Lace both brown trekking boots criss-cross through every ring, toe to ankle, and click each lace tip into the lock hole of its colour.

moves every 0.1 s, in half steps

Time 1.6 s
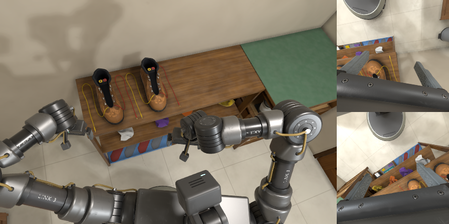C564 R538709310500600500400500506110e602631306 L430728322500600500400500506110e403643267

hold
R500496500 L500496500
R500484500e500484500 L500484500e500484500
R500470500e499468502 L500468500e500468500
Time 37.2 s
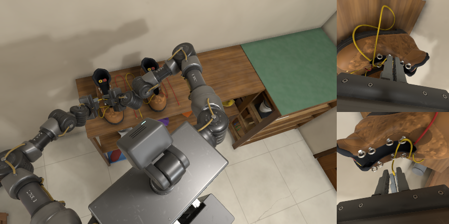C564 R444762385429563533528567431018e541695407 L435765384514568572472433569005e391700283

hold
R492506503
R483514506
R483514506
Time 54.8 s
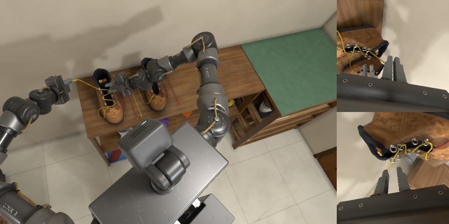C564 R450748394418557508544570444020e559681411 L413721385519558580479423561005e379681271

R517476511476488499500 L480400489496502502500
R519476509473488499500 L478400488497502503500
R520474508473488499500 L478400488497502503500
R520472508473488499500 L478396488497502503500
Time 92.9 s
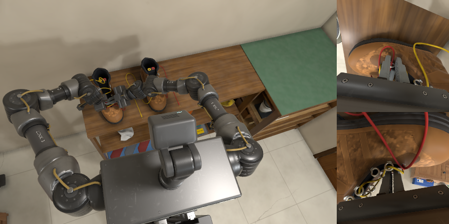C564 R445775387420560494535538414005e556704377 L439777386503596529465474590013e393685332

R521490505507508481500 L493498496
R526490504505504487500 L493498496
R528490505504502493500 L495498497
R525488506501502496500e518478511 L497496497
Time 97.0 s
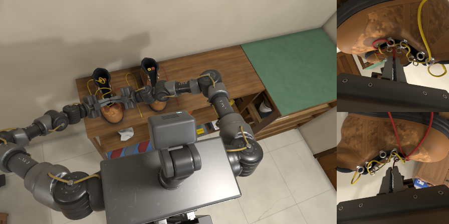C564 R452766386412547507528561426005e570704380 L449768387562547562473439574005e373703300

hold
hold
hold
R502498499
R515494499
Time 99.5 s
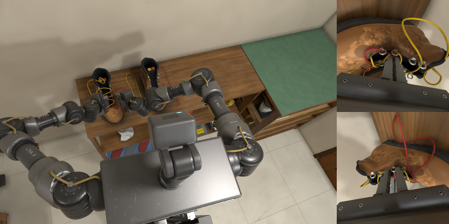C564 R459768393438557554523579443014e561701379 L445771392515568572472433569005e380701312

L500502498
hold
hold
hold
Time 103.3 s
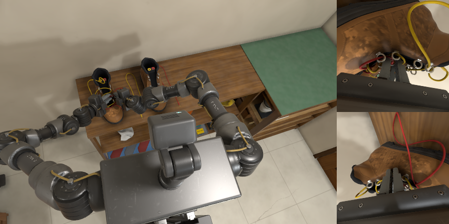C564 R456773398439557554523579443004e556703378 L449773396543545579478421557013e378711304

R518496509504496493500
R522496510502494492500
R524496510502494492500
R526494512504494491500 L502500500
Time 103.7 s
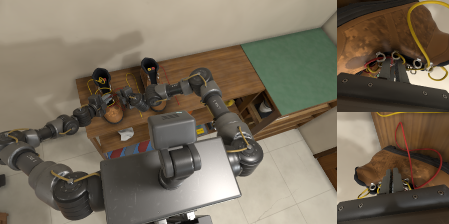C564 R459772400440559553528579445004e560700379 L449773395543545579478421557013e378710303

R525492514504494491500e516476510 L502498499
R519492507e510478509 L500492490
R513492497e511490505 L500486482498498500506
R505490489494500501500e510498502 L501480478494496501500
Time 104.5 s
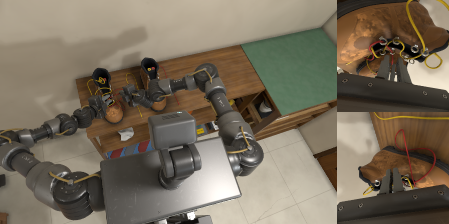C564 R463768398440564547531574440004e563695382 L450766389537552577476425562019e375705302

R493490488487504503500 L515482499483490504500e507466537
R492490490487504503500 L517484504483488504500
R494490490487502503500 L517486506484488506500
R496492493491502502500 L511490505
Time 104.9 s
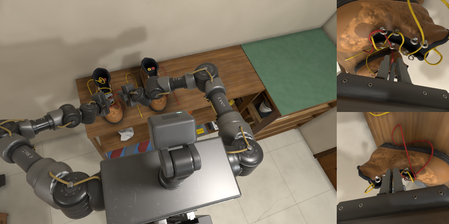C564 R462766396440567543529569433004e563695382 L452763389530561574473431568019e377698310

L502496500496498501500
L499500498
hold
hold
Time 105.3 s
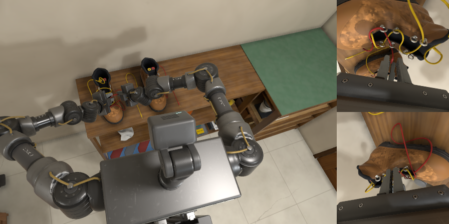C564 R461765396440568542528567431004e563695382 L453762390528563572473433569019e378697311

R502500500 L506508510
L510514519
L508514516
L503508511500502498500
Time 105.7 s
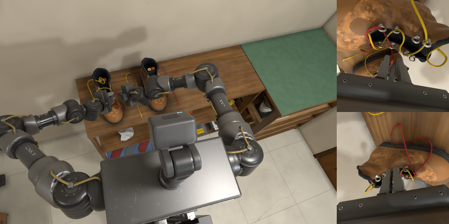C564 R462765396440568542528567431004e563695382 L454764392528563572473433569019e380699313

L503506505
L501504502
hold
hold
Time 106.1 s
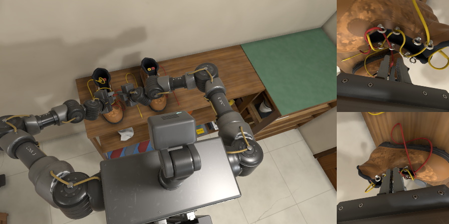C564 R462765396440568542528567431004e563695382 L455765393529563572473433569019e380700314

L500500500500500500482
hold
hold
L500498498
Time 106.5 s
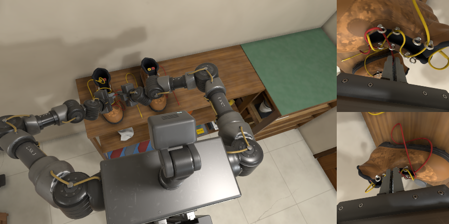C564 R461765396440568542528567431004e563695382 L455765393529563572473433569005e380700314

hold
hold
R502500500500500500510
hold
hold
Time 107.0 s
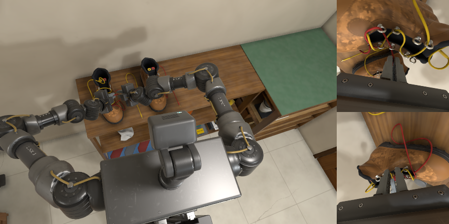C564 R462765396440568542528567431014e563695382 L455765393529563572473433569005e380700314

hold
L498500500
R502498499 L487500495
R502496499 L474500489
R495490495503496503500 L460498488504496501500
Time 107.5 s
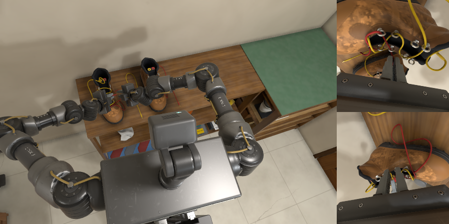C564 R462765396440568542528567431014e563695382 L452765392529563572473433569005e378699311

R486484490505492503500 L449496490506494501500
R480482489508492502500 L445496489508492500500e475496459
R478482488510492502500 L445494491508492500500
R478484488509492504500 L443496490508492500500
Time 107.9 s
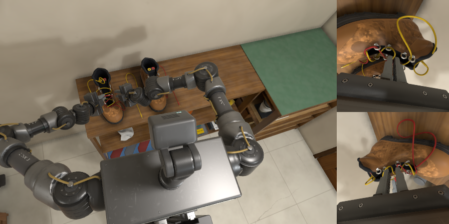C564 R458761394436564542530571436014e562694382 L441765390525559576469430565005e373699303

R478482488507492504500 L443496490508492500500
R478480488507492504500 L443496490508490500500
R478482488510492502500 L449496492508492502500
R479492495508492502500 L469498499504494499500
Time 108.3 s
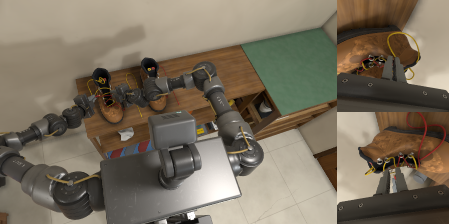C564 R454758391432560542532576443014e560693381 L429764388520555581466426559005e369699294

R477500503507492504500 L492502508
R477506509507492504500 L505504514501498496500
R479506509507492504500e484500496 L508504516
R477504509507492504500 L507504514502500499500
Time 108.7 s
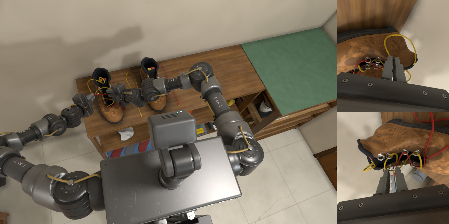C564 R449758392428556541533579449014e557694381 L429765391520554582463427557005e370700295

R478502507508494502500 L505502512503500497500
R485502502504496501500
R496500501
L502500500
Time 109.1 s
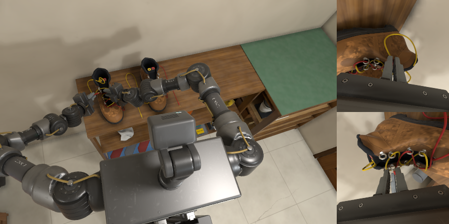C564 R445759393426554540534581453014e555694380 L429765392521552583462426556005e371701296

hold
hold
hold
L500498500
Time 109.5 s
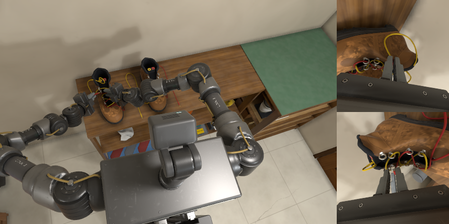C564 R446759393426554540534581452014e555694380 L429765392521552583462426556005e371701296

hold
hold
hold
L503498503
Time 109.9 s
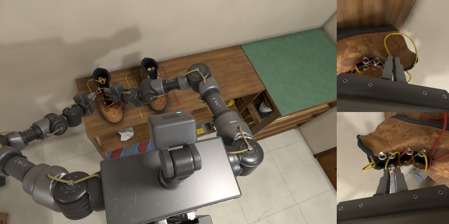C564 R446759393426554540534581452014e555694380 L429765392521552583462426556005e371701296

L505500505
L507500506500502498500
R500502502 L507500504502502499500
R494508509 L509498504506502501500
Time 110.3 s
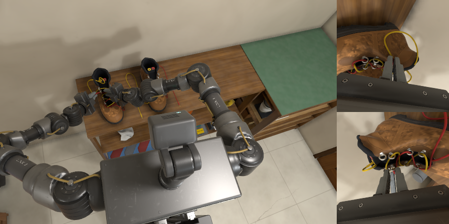C564 R446759394426554540534581452014e555694380 L431765394522552583462426556005e371702297

R488514514 L511498507508500502500
R488514516 L513498507508500502500
R491510512 L515498508506500501500
R493508511 L515498508504502501500e507502514
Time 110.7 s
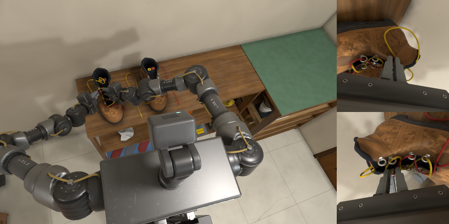C564 R443762397426554540534581453014e553696379 L434764395522547585464423552005e373704298

R493508511 L513498507504500501500
R490508508 L507498504
R488506505 L504500501
R491504502
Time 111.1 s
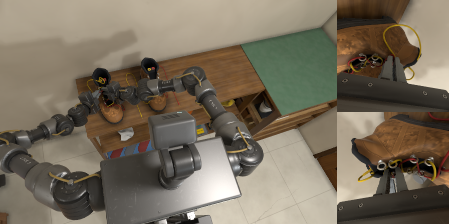C564 R441764398426554540534581452014e551697378 L435764396522546586464422551005e374705300

hold
R500500502
R500500502500500500486
R500500500
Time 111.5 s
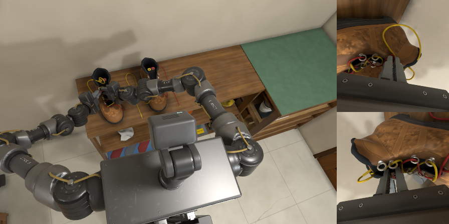C564 R441764399426554540534581452014e550698377 L435764396522546586464422551005e374705300

hold
hold
hold
hold
L500498500500500500510
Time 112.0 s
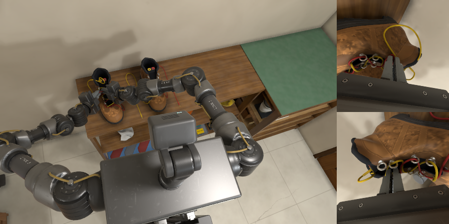C564 R441764399426554540534581452004e550698377 L435764396522547586464422551005e374705300

L500498500500500500508
hold
L500500500
R500498500500502498500
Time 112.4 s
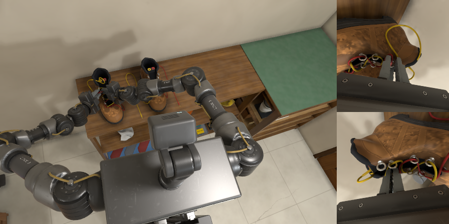C564 R441764398426554540534581452004e550698377 L435764396522547586464422551013e374704300

R504498501506512493500
R510496502509522488500
R510494500509524490500
R510496500506522493500 L498500500
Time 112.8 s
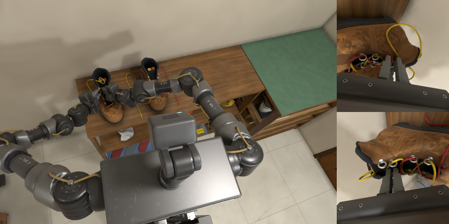C564 R442763399435557551533581452004e547697376 L435764396522547586464422551013e374704300

R512496501505520495500e482502491 L496500499
R513496499505520495500 L497500497
R515494498504526493500 L495500497
R520496495504530493500 L493500494
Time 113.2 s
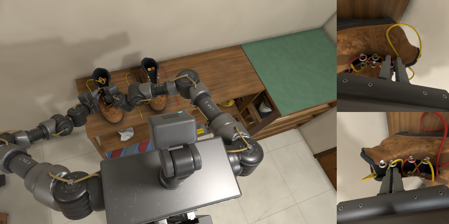C564 R445762399447557563529582450004e543699374 L434764395522547586464422552013e373704299

R520494493503528497500 L495498497
R520496495502522500500 L497498497
R519494497500514500500
R519494498 L503496497
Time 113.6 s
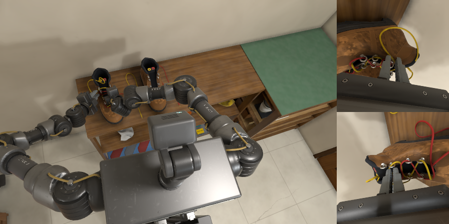C564 R449761397459557571522582447004e541705371 L433764395522547586464422551013e373704298

R517494496500502498500 L504492491
R512492493500500500500 L504486484500502500506
R504488493494492507500 L509478480498506500500
R499488494487482511500 L515472479496510499500
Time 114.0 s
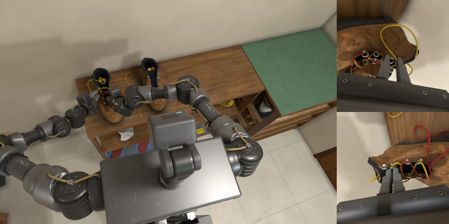C564 R451759396457558570521581446004e545706372 L434761392523547585465422553019e371702296

R499486496482476514500e548464532 L519472482496512499500
R501486496482476514500 L522472485497512497500
R499488498482476514500 L523476491495514497500
R496490499482474514500 L525478500493518496500
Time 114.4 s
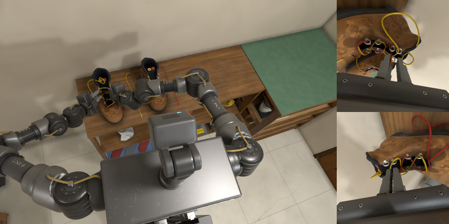C564 R451757396443560556523577440004e555700378 L438756389530549582468424557019e369697295

R496490501484474515500 L528480505493520496500
R498490501484478515500 L527482507493518496500
R500492500489486510500 L516488504
hold
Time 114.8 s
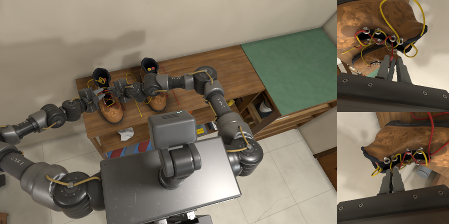C564 R450755396429559537526572435004e562699380 L443752390542552575474428565019e369693298

L501498496
hold
hold
R502500500
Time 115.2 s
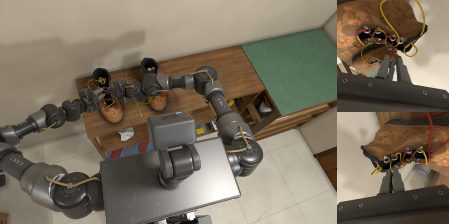C564 R450755395428559537526572435004e563699380 L443752389542552575474428565019e369693298

R504500501 L501500502
R504500501 L501500502
L502500500
hold
hold
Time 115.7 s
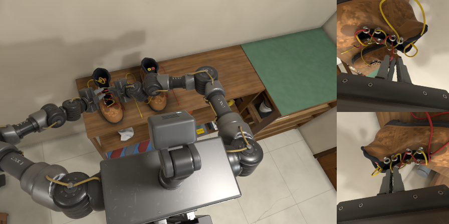C564 R450755396428559537526572435004e563699380 L444752390542552575474428565019e370693299

L506508508500502500500
L510516517
L510516519
L505510514
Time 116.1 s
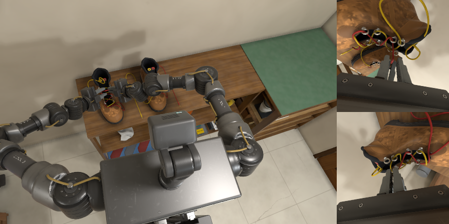C564 R451755396428559537526572435004e563699380 L445754393543552574475428565019e371695301

L502504507
L501502502
hold
hold
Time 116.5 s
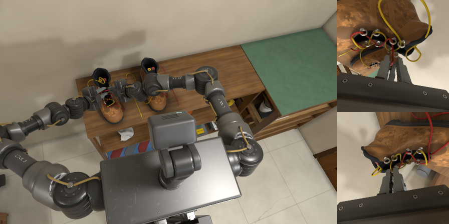C564 R451755396428559537526572435004e563699380 L445755394543552574475428565019e372696302

L500500498500500500482
hold
hold
L500498500
hold
